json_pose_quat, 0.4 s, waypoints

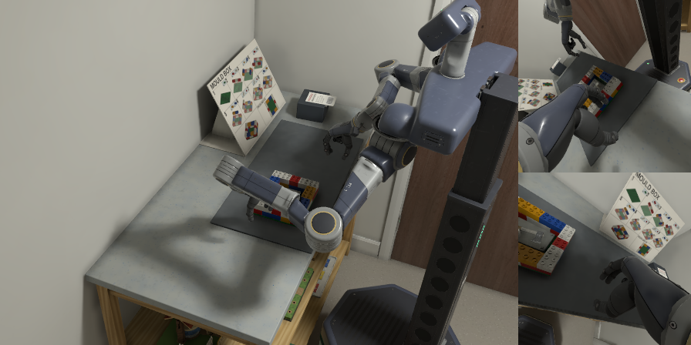R 350 -44 111, 0 1 -100, 100 0 0, 40, tips 15 20 124, 24 75 126, 6 74 125, -10 40 66, -21 39 60. L 390 366 121, 0 0 -100, 16 99 0, 60, tips 15 -9 125, 24 -84 126, 6 -84 125, -10 -40 66, -21 -39 59. Base. Camera -300 1441 1269, 43 -66 -62, -83 -56 3
{"right": {"position": [0.350, -0.044, 0.111], "rotation": [0.004, -0.707, -0.707, -0.004], "gripper": 0.040, "thumb": [0.015, 0.020, 0.124], "index": [0.024, 0.075, 0.126], "middle": [0.006, 0.074, 0.125], "ring": [-0.010, 0.040, 0.066], "little": [-0.021, 0.039, 0.060]}, "left": {"position": [0.390, 0.366, 0.121], "rotation": [0.000, 0.079, 0.997, -0.001], "gripper": 0.060, "thumb": [0.015, -0.009, 0.125], "index": [0.024, -0.084, 0.126], "middle": [0.006, -0.084, 0.125], "ring": [-0.010, -0.040, 0.066], "little": [-0.021, -0.039, 0.059]}, "base": [0.000, 0.000, 0.000]}

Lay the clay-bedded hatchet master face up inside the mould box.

{"done": true}
